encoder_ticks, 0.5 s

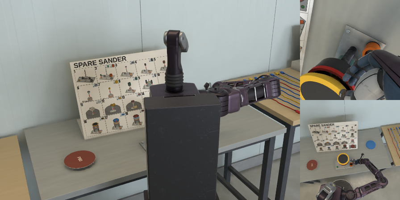R joints 84 65 -103 109 128 -43 108, 441 -107 176, 1 100 -8, 6 -8 -100, 13, tips 12 27 104, 19 52 105, 5 53 105, -8 35 49, -19 35 45. Torso joints 698. Base. Camera -1098 161 952, 91 -6 -42, -8 -100 -4
3009,2786,871,3284,3503,1558,3273,13,12,27,104,19,52,105,5,53,105,-8,35,49,-19,35,45,698,0,0,2048

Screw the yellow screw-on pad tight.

3005,2794,876,3278,3510,1548,3260,16,12,26,104,20,53,106,5,54,105,-8,33,54,-18,34,49,698,0,0,2048
